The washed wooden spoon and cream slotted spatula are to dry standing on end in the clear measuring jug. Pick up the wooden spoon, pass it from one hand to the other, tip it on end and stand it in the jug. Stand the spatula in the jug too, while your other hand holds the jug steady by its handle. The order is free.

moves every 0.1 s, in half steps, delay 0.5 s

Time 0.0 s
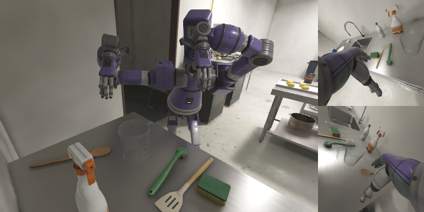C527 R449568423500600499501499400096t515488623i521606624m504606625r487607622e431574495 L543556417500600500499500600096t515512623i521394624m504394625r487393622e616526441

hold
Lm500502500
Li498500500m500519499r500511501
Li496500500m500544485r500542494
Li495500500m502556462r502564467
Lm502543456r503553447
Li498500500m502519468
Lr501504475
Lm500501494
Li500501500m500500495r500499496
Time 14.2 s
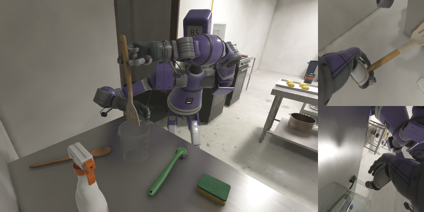C527 R484599411564528428571514569027t515526624i521568626m504568626r488569622e437606495 L474525373445507416584502445003t518467606i519441607m506455563r490457556e579530442

R526510473500502500500
R515506483
R505502491
hold
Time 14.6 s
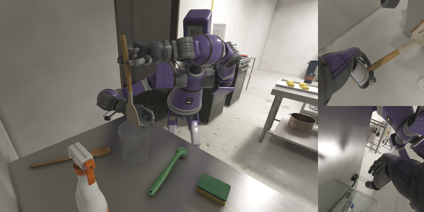C527 R490601404563528427572514568027t515526624i521568626m504568626r488569622e437605490 L474525373446507416584502446003t518467606i519441607m506455563r490457556e579530442

R500500500
hold
Rt500503500i500497500m500497500r500497500
Rt500505500i500494500m500494500r500495500
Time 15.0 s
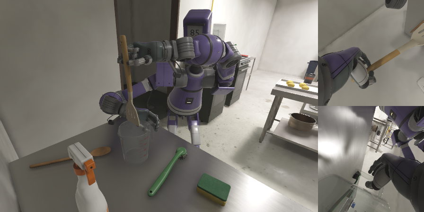C527 R495603399562528427573514567027t515526624i521568626m504568626r488569622e439606485 L474525373446507416584502446003t518467606i519441607m506455563r490457556e579530442

Rt500505500r500495500
Rt500505500i500494500m500494500r500495500
Rt500504500i500494500m500494500r500495500
Rt500504500i500494500m500494500r500495500
Rt500504500i500494500m500494500r500495500
Rt500504500i500498499m500494499r500495500
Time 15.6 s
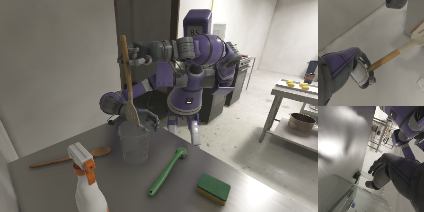C527 R495603399562528427573514567023t515528624i521565626m504566626r488566622e439607484 L474525373445507416584502446003t518467606i519441607m506455563r490457556e579530442

Rt500499500m500494499r500494500
Rt501504499i500496499m500499499r500492500
Rt501507498i500494499
Ri500495499
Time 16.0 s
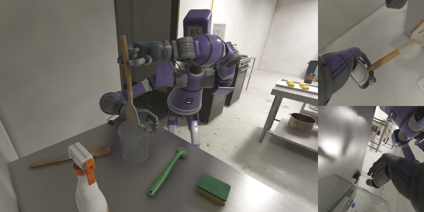C527 R495603399562528427573514567010t515533624i521558626m504558626r488560622e439607484 L474525373445507416584502446003t518467606i519441607m506455563r490457556e579530442

Rt500508498m500499500
Rm500498499
hold
hold
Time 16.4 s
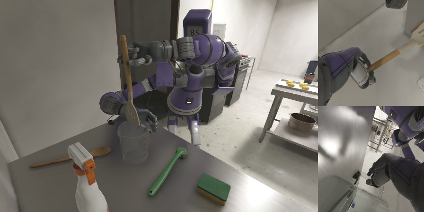C527 R495603399562528427573514567008t515533625i521556625m504554626r488553622e439607484 L474525373445507416584502446003t518467606i519441607m506455563r490457556e579530442

L497506497502500499500
L493514494
L490530491503500497500
L491546488505500496500
L488564486507500497500
L487574484507500497500
L489580483507500495500
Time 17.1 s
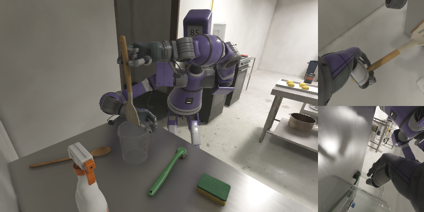C527 R495603399562528427573514567006t515533625i521555626m504554625r487551623e439607484 L474526372445507416584503445003t518467606i519441607m506455563r490457556e579530442

Rm500499500r501497498 L491582484507500495500
L490580485507500495500
L488578486507500495500
L491566488505500496500
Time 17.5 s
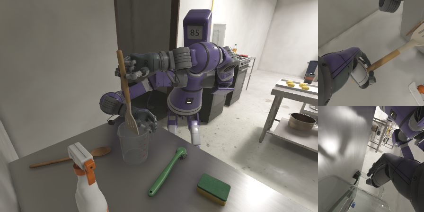C527 R495603399562528427573514567006t515533625i521555626m504554625r487551623e439607484 L471537370446512417584503445003t518467606i519441607m506455563r490457556e577535440

L494554490505500496500
L495540493
L496530495504500499500
L499516496
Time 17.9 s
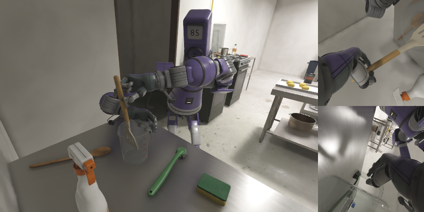C527 R495603399562528427573514567006t515533625i521555626m504554625r488551622e439607485 L469554366446518418584503445003t518467606i519441607m506455563r490457556e575543436

hold
Rr500498499
L500500500
Lt503482488
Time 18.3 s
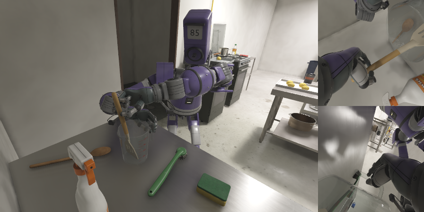C527 R495603399562528427573514567006t515533625i521555626m504554625r488551622e439607484 L468565364446521418584502445003t518467606i519441607m506455563r490457556e572550435

hold
hold
L500502500
L500506500
L500508500
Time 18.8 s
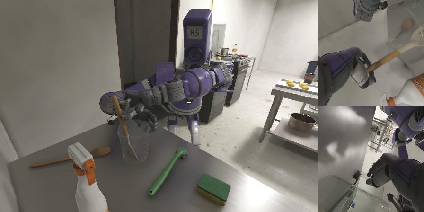C527 R495603399562528427573514567006t515533625i521555626m504554625r487552622e439607484 L468567364446522418584503446003t518467606i519441607m506455563r490457556e571552435

L500508500
L500508500
L500508500
L500510500
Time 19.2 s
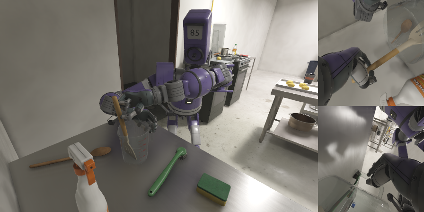C527 R495603399562528427573514567006t515533625i521555626m504554625r487552622e439607484 L468567364446522418584503446003t519466606i519441607m506455563r490457556e571552434

L500500500
hold
Ri499496499m500501500
L500500500
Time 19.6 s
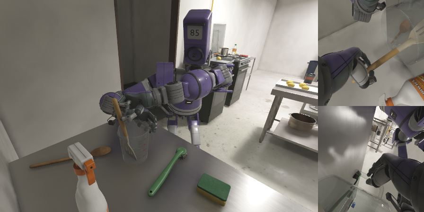C527 R495603399562528427573514567006t515533625i521555626m504554625r487552622e439607484 L467569364446522418584503446003t519466606i519441608m506455563r490457556e571553434

hold
Rm500498499
Lt501488493i501513493
Lt500496498i500504498
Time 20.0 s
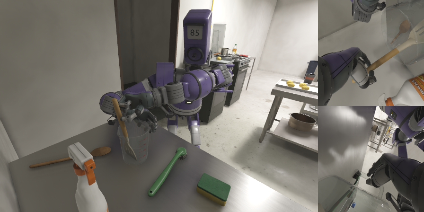C527 R495603399562528427573514567007t515533625i521555626m504555625r487552622e439607484 L468569364446522418584503446003t519466606i519441608m506455563r490457556e571553434

Lt500501500i501500500
Li501499500
Lt501502500i501499500
Lt500503501i500499500
Lt500506499i500494499m500501502r500501502
Lt498510499i498490499m500501506r500501505
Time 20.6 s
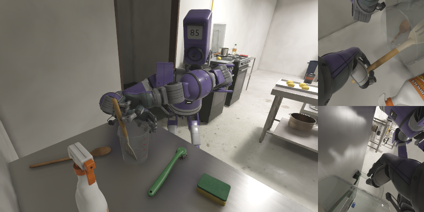C527 R495603399562528427573514567006t515533625i521555626m504554625r487552622e439607484 L467569364446522419584503445004t519467606i518440608m506455563r490457556e571553434

Lt498507499i498492499m500502507r500503506
Lt498503500m500501507r500502506
L501500502t499502500i499497500m500500505r500501505
L505494507t499503500i499496500m500499504r500500504
L509488512
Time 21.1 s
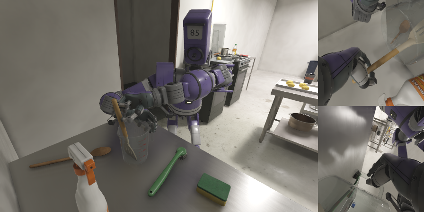C527 R495603399562528427573514567006t515533625i521555626m504554625r487552622e439607484 L467569364446522418584503446009t519471607i519437608m506456563r490457556e571553434

L515478522
L519472531
L526466537
L526462539500502500500
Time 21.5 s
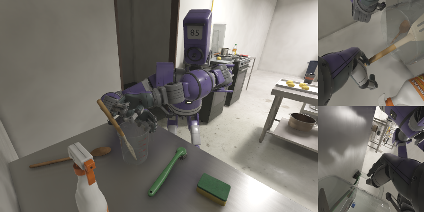C527 R495603399562528427573514567006t515533625i521555626m504554625r487552622e439607484 L468569364446522418584503446020t517478606i517429607m506457572r490460563e572553434

L524464538
L520468535
Ri500495498m500499500 L516478524
L510488513
